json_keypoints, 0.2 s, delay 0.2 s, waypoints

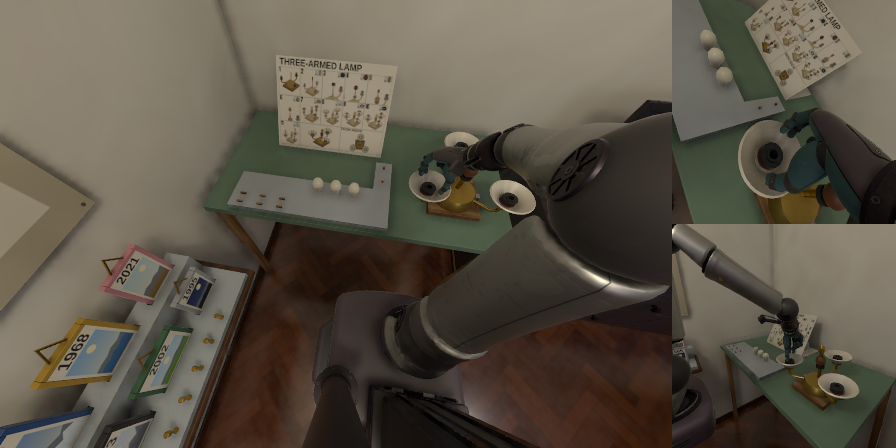R 475 -53 928, 0 0 -100, 83 56 0, 66, tips 15 8 125, 24 88 126, 6 90 126, -10 40 66, -22 39 60. Base. Camera 7 163 1427, 49 7 -87, 14 -99 0
{"arm": {"points": [474.9, -52.1, 1047.8, 439.6, -76.8, 927.8, 510.5, -28.3, 927.8], "thumb": [15.3, 8.0, 124.5], "index": [23.6, 88.1, 125.7], "middle": [6.1, 89.7, 125.6], "ring": [-10.2, 40.1, 65.8], "little": [-21.7, 39.2, 59.7]}, "base": [0.0, 0.0, 0.000]}

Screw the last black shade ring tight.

{"arm": {"points": [474.8, -51.9, 1041.7, 445.8, -73.1, 921.8, 503.9, -31.5, 921.6], "thumb": [15.3, 14.1, 124.4], "index": [23.6, 77.9, 125.7], "middle": [6.1, 78.7, 125.6], "ring": [-10.2, 40.2, 65.7], "little": [-22.0, 38.7, 60.5]}, "base": [0.0, -0.1, -0.001]}
